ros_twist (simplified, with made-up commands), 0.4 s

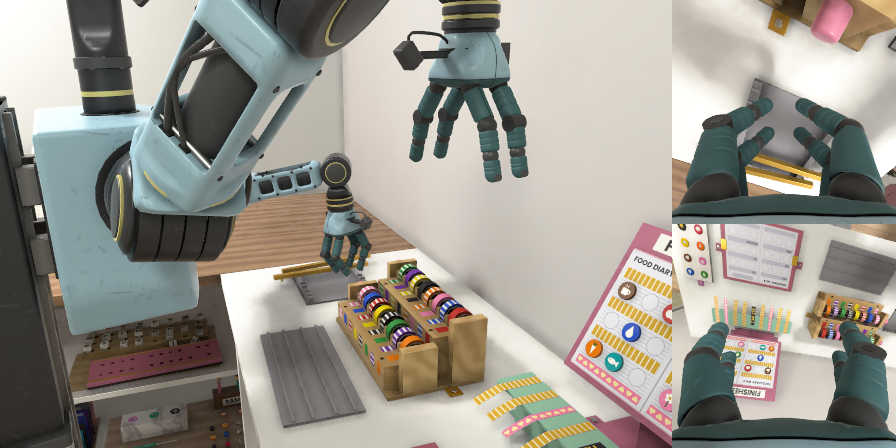R 392 -267 416, 0 0 -100, 0 100 0, 112, tips 19 -66 131, 19 66 131, -19 66 131, -19 -66 131. L 524 257 76, 7 -6 -100, -98 -19 -5, 23, tips 19 19 131, 19 -19 131, -19 -19 131, -19 19 131. Base. Camera -15 -735 532, 44 85 -30, 88 -47 -3

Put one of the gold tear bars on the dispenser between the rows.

right_twist: {linear: {x: 0.000, y: 0.001, z: 0.000}, angular: {x: 0.00, y: 0.00, z: 0.00}}
right_gripper: {position: 0.112}
right_thumb: {thumb_x: 0.000, thumb_y: 0.000, thumb_z: 0.000}
right_index: {index_x: 0.000, index_y: 0.000, index_z: 0.000}
right_middle: {middle_x: 0.000, middle_y: 0.000, middle_z: 0.000}
right_ring: {ring_x: 0.000, ring_y: 0.000, ring_z: 0.000}
left_twist: {linear: {x: 0.013, y: 0.067, z: 0.003}, angular: {x: -0.14, y: -0.11, z: 0.66}}
left_gripper: {position: 0.023}
left_thumb: {thumb_x: 0.000, thumb_y: 0.000, thumb_z: 0.000}
left_index: {index_x: 0.000, index_y: 0.000, index_z: 0.000}
left_middle: {middle_x: 0.000, middle_y: 0.000, middle_z: 0.000}
left_ring: {ring_x: 0.000, ring_y: 0.000, ring_z: 0.000}
cmd_vel: {linear: {x: 0.000, y: 0.001}, angular: {z: 0.002}}
